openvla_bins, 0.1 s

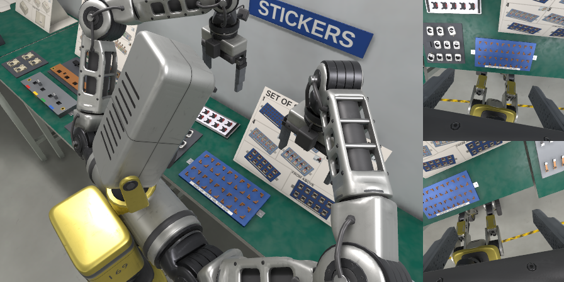R 199 40 624, 0 65 76, 65 58 -49, 110. L 29 -173 778, 0 65 76, 65 57 -49, 110. Base. Camera 899, 0 -65 -76

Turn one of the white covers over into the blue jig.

128 128 128 128 128 128 255 128 128 128 128 128 128 255 129 128 135
